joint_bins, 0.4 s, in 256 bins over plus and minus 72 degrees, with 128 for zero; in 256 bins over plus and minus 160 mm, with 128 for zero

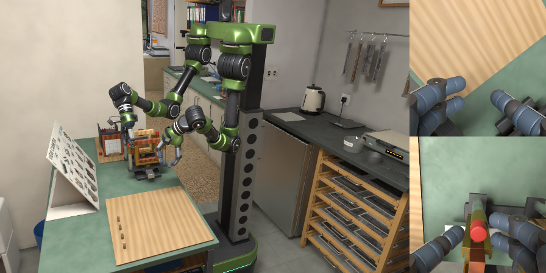R joints -31 37 85 38 -103 125, 555 138 1062, -1 -1 -100, 19 -98 1, 25, tips 0 -22 146, 12 20 147, -12 20 147. L joints 32 -5 138 46 -99 126, 432 329 1039, 26 1 -97, 74 -64 19, 25, tips 0 22 145, 12 -21 147, -12 -21 147. Torso joints 673. Base. Camera 722 1384 1605, -37 -85 -38, -92 39 4

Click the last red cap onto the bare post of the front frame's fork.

128 132 131 127 122 127 50 128 128 128 128 128 128 128 128 128 128 128 128 128 128 128 51 128 128 128 128 128 128 128 128 128 128 128 128 128
